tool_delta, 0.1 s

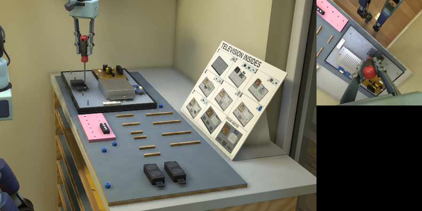R -259 440 1759, 0 100 0, -96 0 27, 30. Base. Camera 644, 1 35 94, 100 -4 0

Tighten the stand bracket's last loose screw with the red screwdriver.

R500500501500500500487
